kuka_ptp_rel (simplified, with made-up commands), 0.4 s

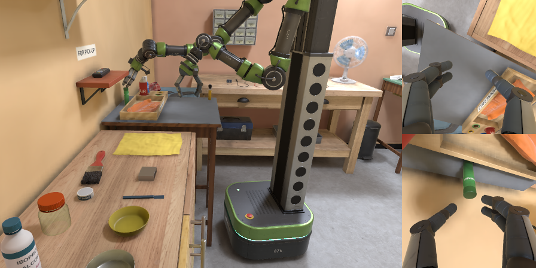R joints -7 39 55 139 61 105, 829 -182 969, 56 15 -82, -26 97 0, 43, tips 0 -31 146, 12 30 147, -12 29 146. L joints -21 2 116 -21 -84 -150, 500 101 973, 0 0 -100, 98 22 0, 59, tips 0 39 145, 12 -38 146, -12 -38 146. Torso joints 699. Base. Camera 596 1343 1280, -12 -92 -38, -99 12 2

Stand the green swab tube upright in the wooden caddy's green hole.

R: PTP_REL {A1 -0.02, A2 1.71, A3 -10.48, A4 -4.09, A5 -6.30, A6 7.34}
R: GRIP(22.5)
R: SET_thumb({thumb_x 0.0, thumb_y 4.9, thumb_z 0.1})
R: SET_index({index_x 0.0, index_y -3.6, index_z -0.4})
R: SET_middle({middle_x 0.0, middle_y -2.9, middle_z 0.1})
L: GRIP(59.6)
